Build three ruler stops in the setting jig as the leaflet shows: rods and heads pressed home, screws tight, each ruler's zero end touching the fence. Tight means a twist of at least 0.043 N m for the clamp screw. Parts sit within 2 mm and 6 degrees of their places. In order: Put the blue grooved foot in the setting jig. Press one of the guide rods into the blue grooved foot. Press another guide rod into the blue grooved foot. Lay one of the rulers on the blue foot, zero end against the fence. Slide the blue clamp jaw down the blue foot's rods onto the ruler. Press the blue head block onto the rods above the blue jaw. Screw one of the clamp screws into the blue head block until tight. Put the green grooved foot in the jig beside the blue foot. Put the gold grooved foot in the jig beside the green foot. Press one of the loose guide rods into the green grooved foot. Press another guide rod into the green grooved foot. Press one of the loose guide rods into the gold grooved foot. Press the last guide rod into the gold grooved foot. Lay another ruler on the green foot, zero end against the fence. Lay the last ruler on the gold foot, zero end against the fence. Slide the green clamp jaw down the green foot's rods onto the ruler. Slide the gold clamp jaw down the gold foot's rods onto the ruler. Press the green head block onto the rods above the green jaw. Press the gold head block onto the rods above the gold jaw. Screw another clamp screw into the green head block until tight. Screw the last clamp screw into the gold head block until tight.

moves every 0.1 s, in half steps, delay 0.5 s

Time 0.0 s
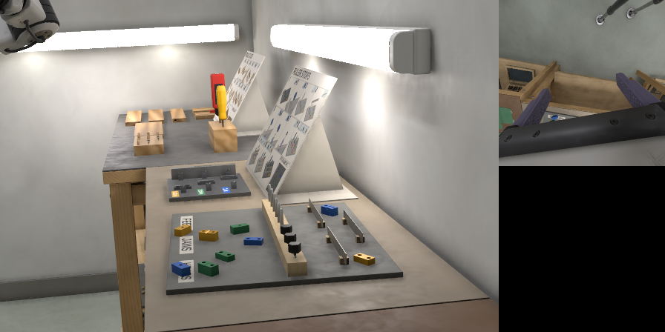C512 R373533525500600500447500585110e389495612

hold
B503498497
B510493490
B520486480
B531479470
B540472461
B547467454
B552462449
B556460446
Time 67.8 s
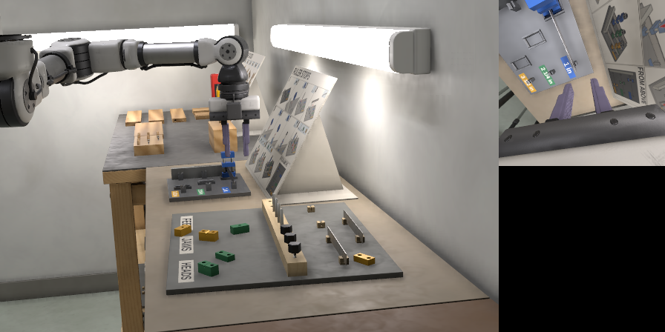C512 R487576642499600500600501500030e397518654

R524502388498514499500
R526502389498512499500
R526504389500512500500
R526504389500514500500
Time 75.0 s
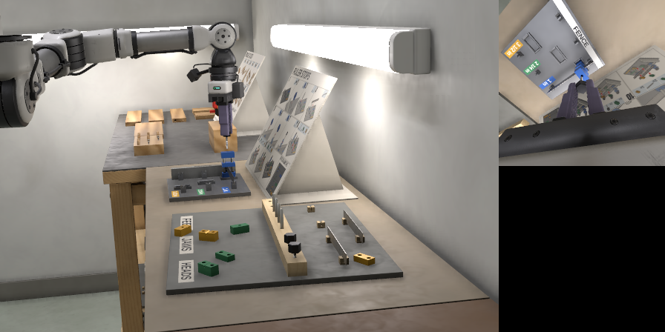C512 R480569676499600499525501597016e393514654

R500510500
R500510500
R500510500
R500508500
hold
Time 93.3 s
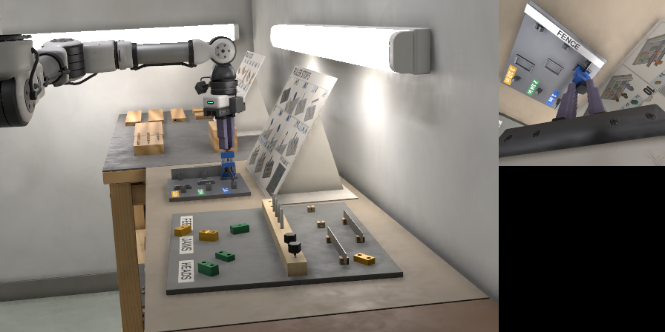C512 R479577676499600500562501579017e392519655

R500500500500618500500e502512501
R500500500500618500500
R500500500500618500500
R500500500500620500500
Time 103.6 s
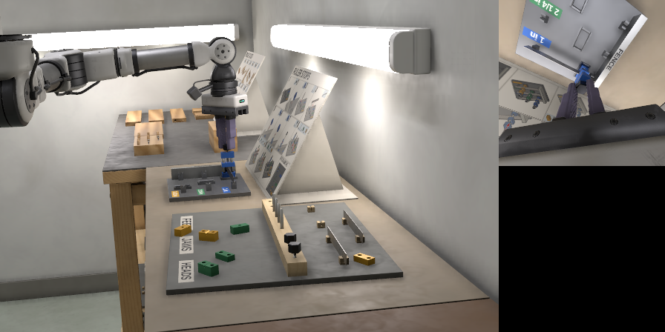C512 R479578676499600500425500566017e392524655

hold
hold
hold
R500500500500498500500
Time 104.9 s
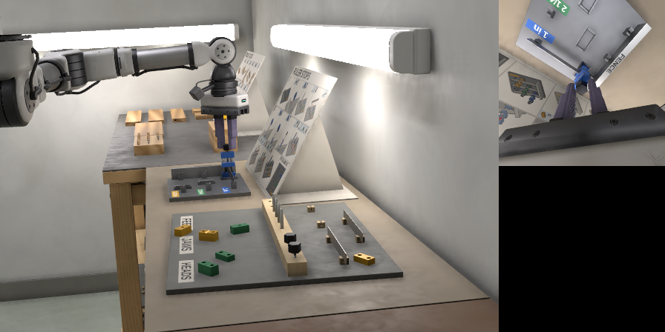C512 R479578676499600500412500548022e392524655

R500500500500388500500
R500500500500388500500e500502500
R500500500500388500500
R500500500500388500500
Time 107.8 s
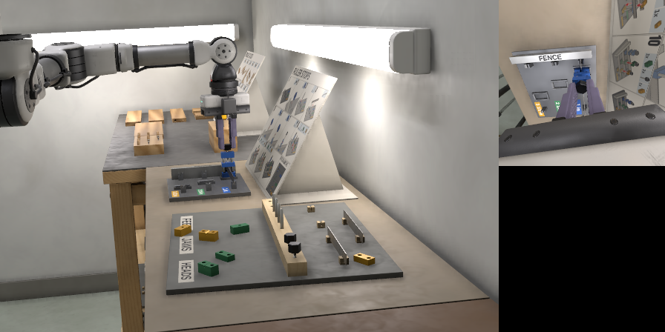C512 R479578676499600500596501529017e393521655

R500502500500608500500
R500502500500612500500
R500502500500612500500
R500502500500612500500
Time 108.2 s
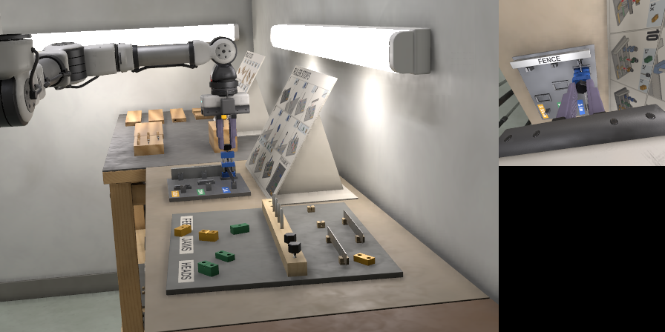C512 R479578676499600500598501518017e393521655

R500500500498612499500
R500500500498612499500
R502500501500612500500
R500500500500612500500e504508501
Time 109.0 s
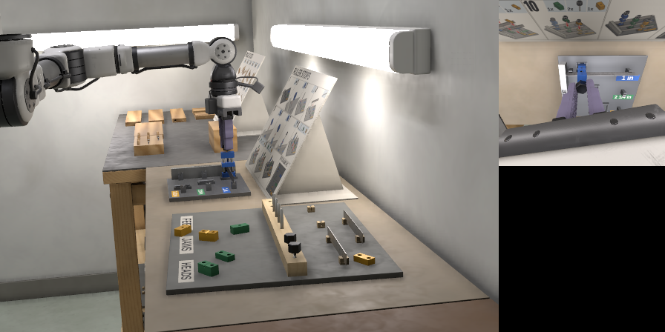C512 R479578676499600500527500404017e392522655

R500500500499612502500
R500500500500612500500
R500500500500610500500
R500500500500610500500
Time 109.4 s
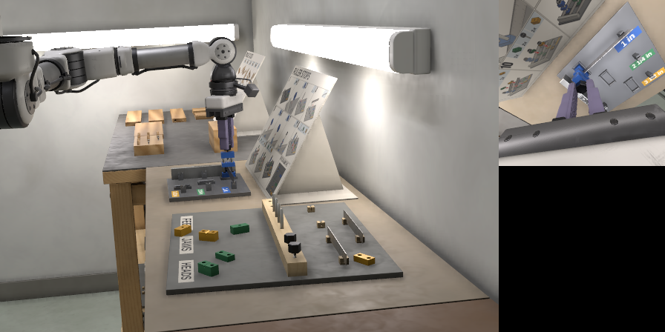C512 R479578676499600500452500413017e392523655

R500500500499612502500
R500500500500608500500
R500500500500586500500
R500500500500558500500
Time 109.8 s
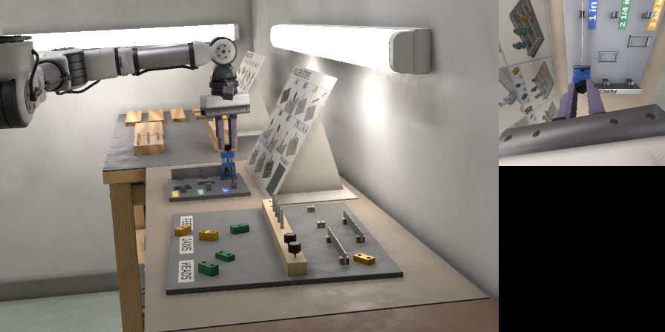C512 R479578676499600500404499472017e392524655

R500500500499530502500
hold
R500500500500502500500
hold
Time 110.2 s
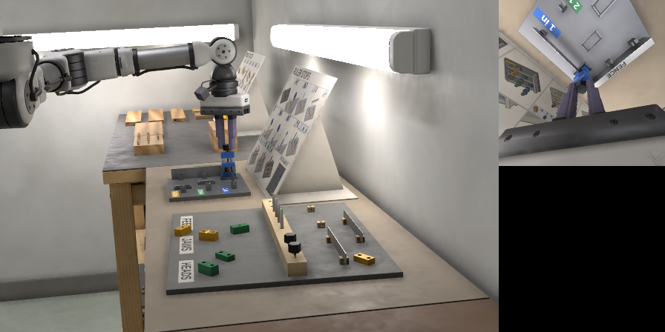C512 R479578676499600500411499546017e392524655

hold
R500500500500500500510
R500500500500500500507
hold
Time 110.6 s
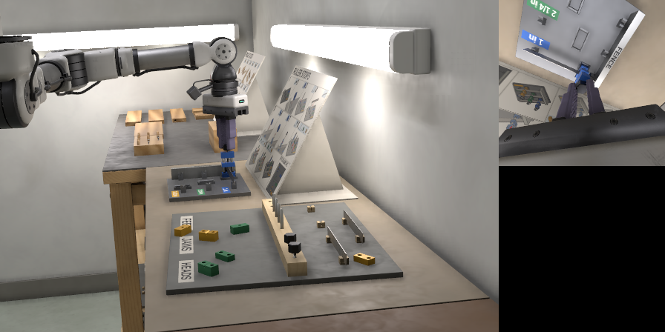C512 R479578676499600500427499568017e393524655

hold
hold
hold
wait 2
R500482500
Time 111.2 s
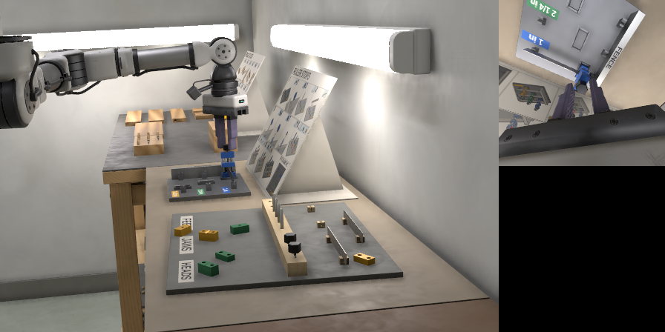C512 R479578676499600500427499568027e393524655

R500468497
R499468484500496500500
R500482467500490500500
R501494438500482500500e492502501
R502500411500476500506e489508502
R500506390500472500500e492506501
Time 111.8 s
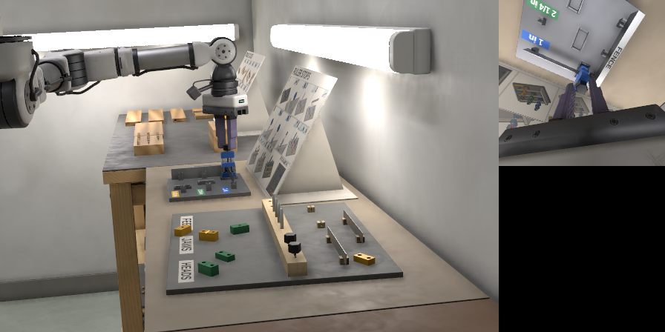C512 R479577676499600500427499568024e393524655

R499508384500470500500
R499510382500468500500
R499512382498468499500
R500512380498468499500
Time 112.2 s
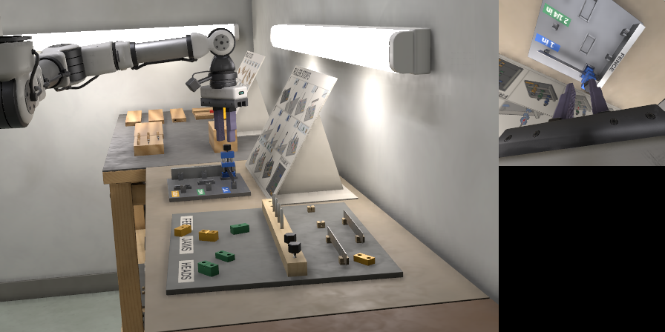C512 R479572670499600500422499563024e391522655

R500512380497468500500
R502510381499470502500
R501512383499470502500
R501512383498468499500
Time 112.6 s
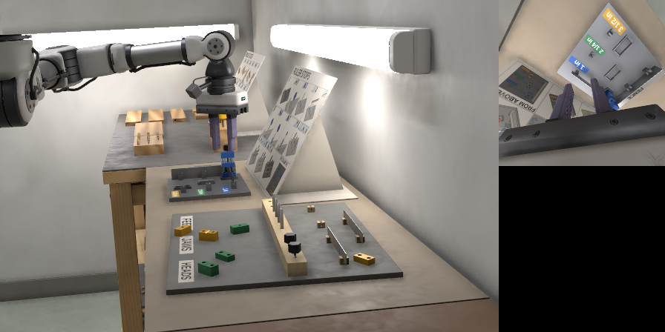C512 R479574647499600501411499546030e390522655

R499512382498468499500
R499510382498468499500
R500510380500468500500
R502512381499468502500e581500479
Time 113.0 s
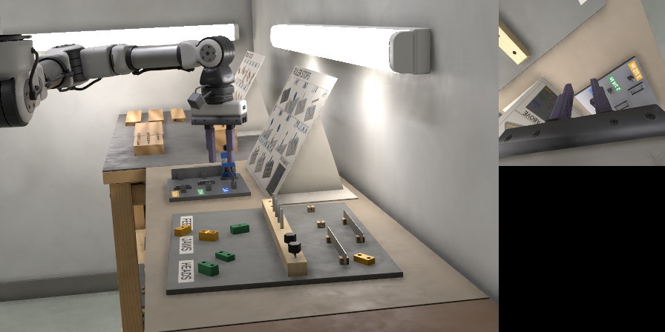C512 R479576623499600501403499525030e395522655

R501512383497468500500e588504469
R501512383498468499500e589502465
R499510382498468499500e592498457
R499510382500468500500
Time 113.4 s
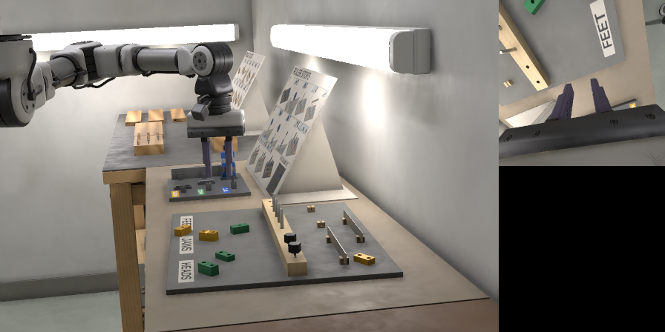C512 R478578599500600501400500504030e406520653

R501510383500468500500
R501512383500468500500
R501512383498468499500
R501512383498468499500
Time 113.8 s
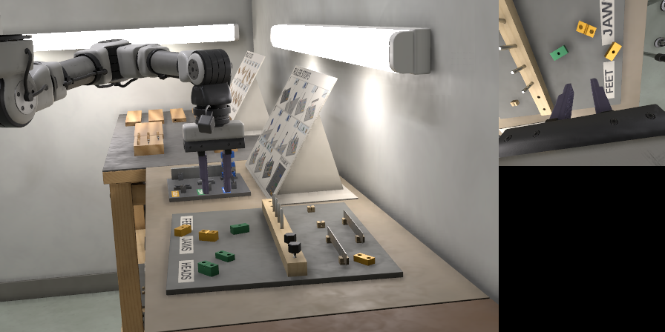C512 R478581576499600501402500481030e424520646

R501514383498470499500
R501516386500470500500
R501518393499470502500e565514411
R500522417498476499500e547522428
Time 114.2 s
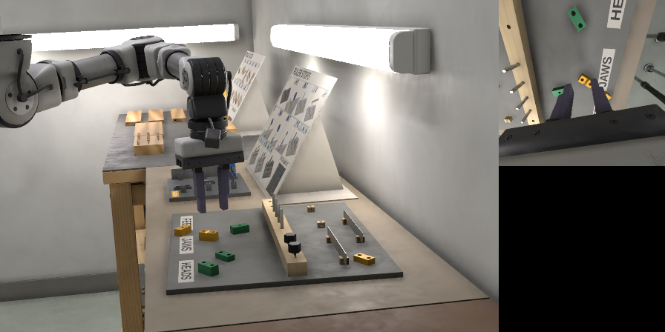C512 R478583552499600501408500460030e443519634

R499522444498484499500e529518452
R500514473498492499500
R500506490
hold
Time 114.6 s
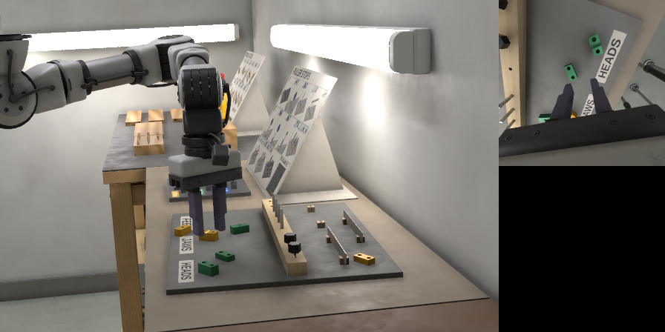C512 R478586528500600501419501441030e460519615

hold
R501512498
R501524498500498500500
R501528498
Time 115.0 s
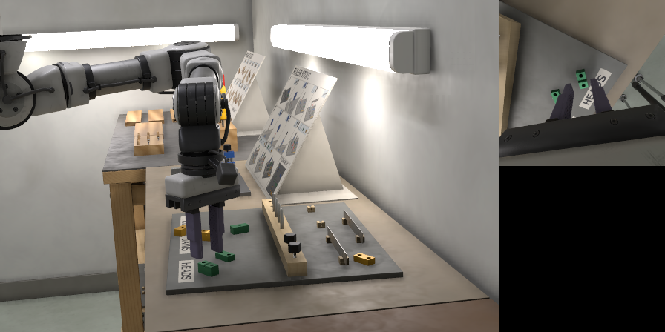C512 R477590515500600501427500432030e467522604

R501522498
R500512500
hold
hold
R500500500500500500470
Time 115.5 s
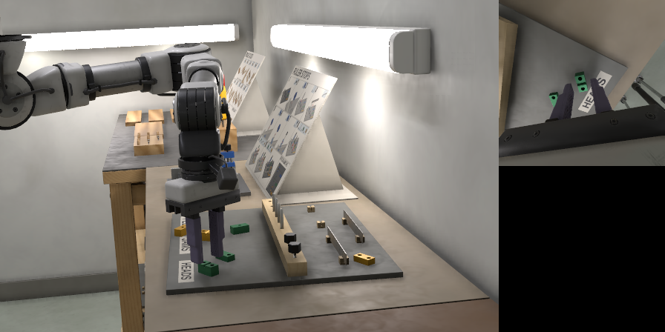C512 R477592515500600501427500431030e467523603

hold
hold
hold
hold
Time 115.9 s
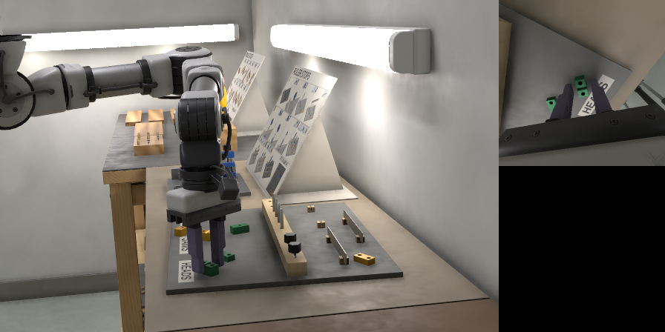C512 R478595515500600500428500431030e467525603

hold
hold
hold
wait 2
R500484503
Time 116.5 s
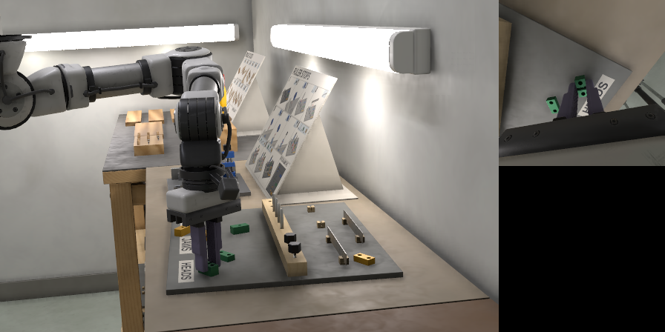C512 R478595515500600501428500431015e467525603

R499468512500498500500
R497462540500492500500
R493468570500486500500
R492478594500482500500
R489484607500480500500
R489490614500480500500
R491494616502480501500
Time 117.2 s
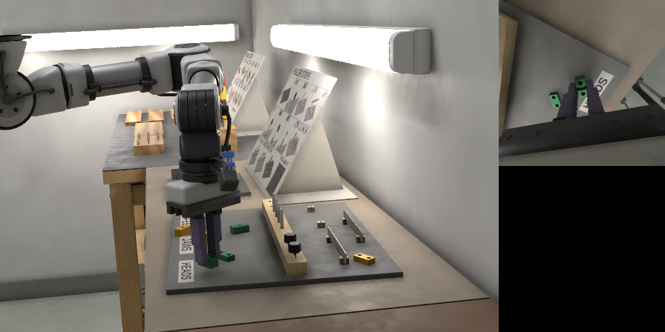C512 R477591516500600500428500430016e467523604

R491496616502480501500e407502583
R489498614502480501500
R489498614500480500500
R491496616500480500500
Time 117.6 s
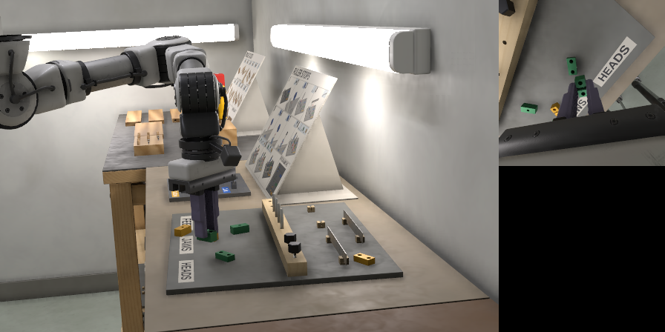C512 R476587536500600500438500422016e456519620

R491496616500480500500
R489498614502480501500
R489498614502480501500
R491498616502480501500
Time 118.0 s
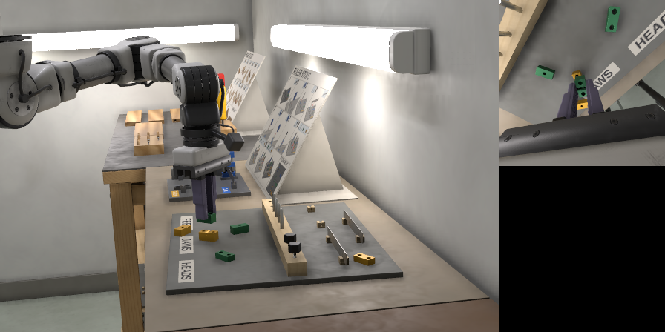C512 R474586559500600500450500414016e438519638

R491498616500480500500
R489498614500480500500
R491496616500478500500
R491496616502478501500e434506505
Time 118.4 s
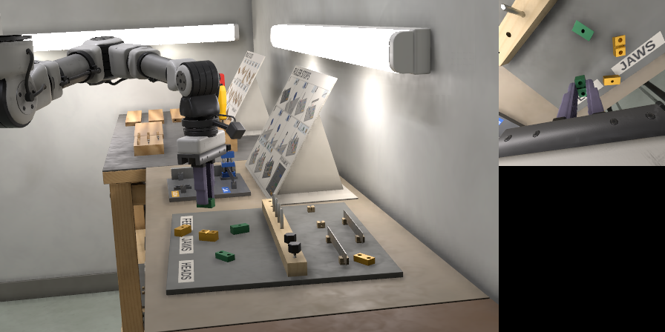C512 R472585582500600500462500407016e416518649

R491496616502480501500
R489498614502480501500
R491498616500480500500
R491498616501480498500
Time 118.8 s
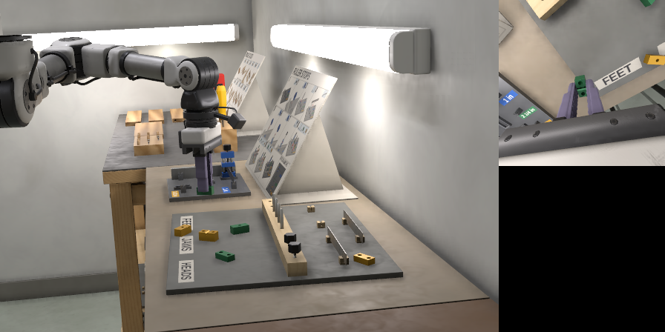C512 R471585606500600499476499403016e397518654

R491500616503480500500
R489504614502480501500
R490512610502480501500
R490520603500482500500
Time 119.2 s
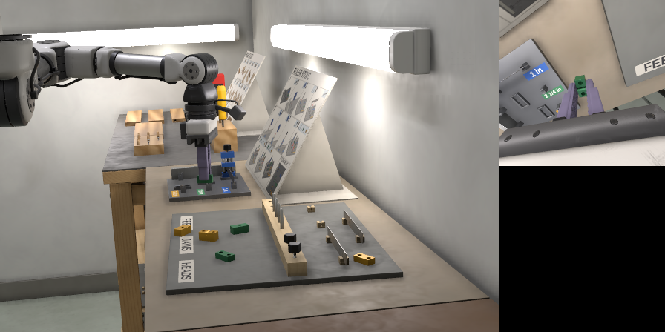C512 R469584629499600499490499400016e385519655

R494528575501486498500
R498532546501490498500
R500524520503494500500
hold
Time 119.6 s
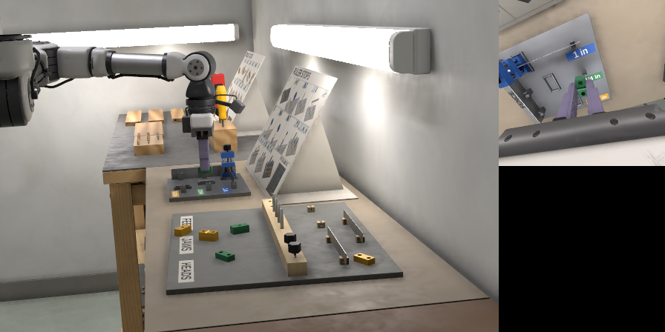C512 R467585652499600499504499400016e378519655

hold
hold
R500504500
R500510500500498500500
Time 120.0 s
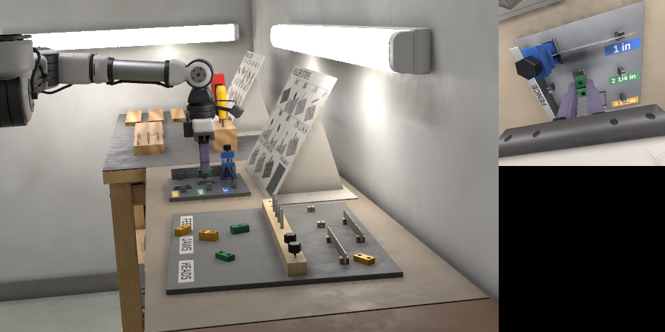C512 R466590666499600499513499401016e378523655

R500514500
R501512498
R501510498
R501510498
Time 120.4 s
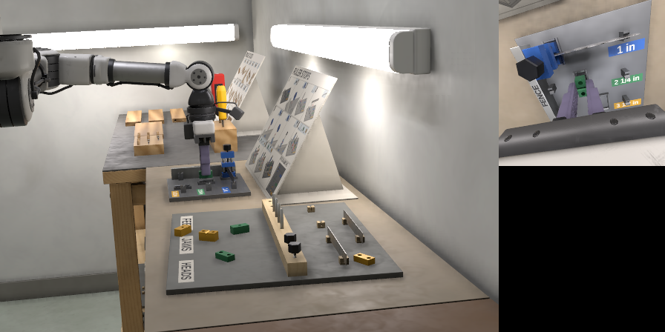C512 R466591666499600500514500401016e378523655

hold
R500504500
hold
hold
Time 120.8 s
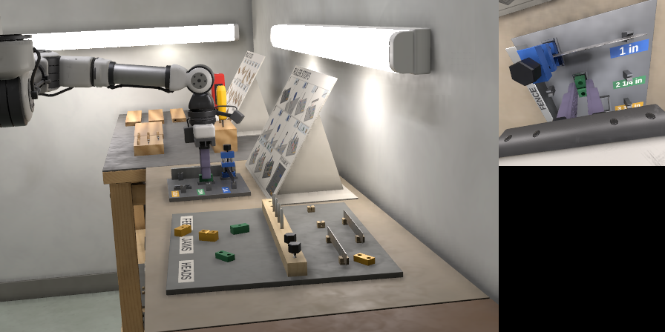C512 R466593666499600500515500401016e378524655

hold
R500500500500500500510
R500500500500500500504
hold
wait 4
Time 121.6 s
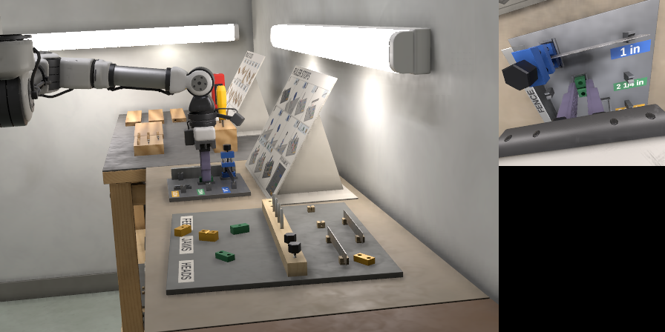C512 R466594666499600500515500401016e378525655

hold
hold
R500484500
R500470497
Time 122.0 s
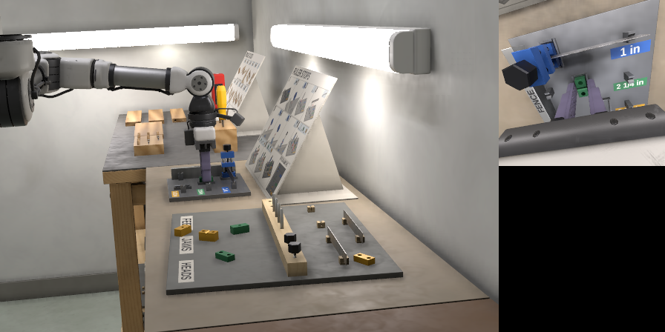C512 R466594666499600500515500401020e378525655

R502470484500502500500
R502480467500506500500
R506488439500510500500e500500500
R508492413500512500510
R511494396500514500500
R510494390500516500500
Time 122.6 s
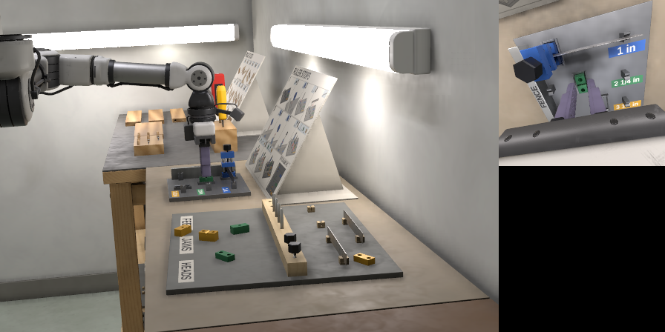C512 R466591666499600500515500401020e378523655

R510496387499518502500
R510498387497518500500
R511498386498516499500
R510498387498516499500
